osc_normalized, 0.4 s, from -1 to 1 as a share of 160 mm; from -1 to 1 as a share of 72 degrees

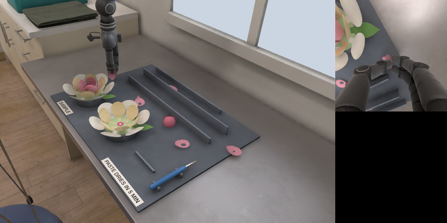R 660 -139 64, 0 0 -100, 81 59 0, 0, tips 0 -9 176, 15 9 178, -15 10 178. Base. Camera -132 -900 634, 69 41 -60, 53 -85 3

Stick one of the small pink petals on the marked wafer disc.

[-0.004, 0.004, 0.161, 0.000, 0.000, 0.000, 1.00, 0.000, 0.000, 0.000, 0.000, 0.000, 0.000, 0.000, 0.000, 0.000, 0.000, 0.000, 0.000]
